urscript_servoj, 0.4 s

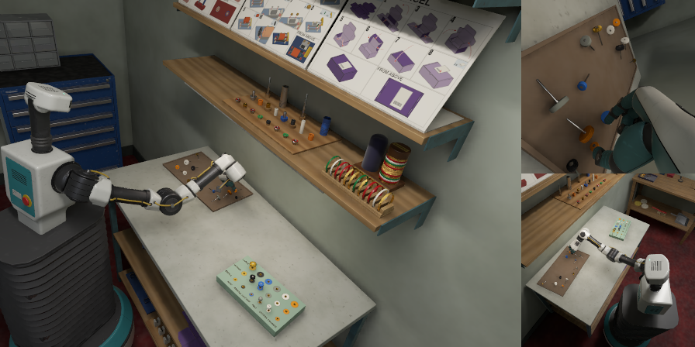R joints 63 32 58 59 -90 -94, 665 -427 57, 46 -11 -88, 24 97 1, 22, tips 15 21 124, 16 73 126, 6 44 74, -10 40 66, -22 39 60. Torso joints 238. Base. Camera -628 -1187 1189, 75 35 -57, 50 -86 13
servoj([1.0942, 0.5600, 1.0112, 1.0279, -1.5788, -1.6437])
rq_move(197)
set_thumb([0.015, 0.021, 0.124])
set_index([0.016, 0.073, 0.126])
set_middle([0.006, 0.044, 0.074])
set_ring([-0.010, 0.040, 0.066])
set_little([-0.022, 0.039, 0.060])
set_torso([0.238])
set_base([0.000, 0.000, 0.0000])

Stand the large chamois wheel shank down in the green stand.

servoj([1.0560, 0.5565, 1.0253, 1.0221, -1.5420, -1.6405])
set_index([0.015, 0.073, 0.126])
set_little([-0.021, 0.040, 0.059])
set_base([0.000, 0.000, 0.0005])
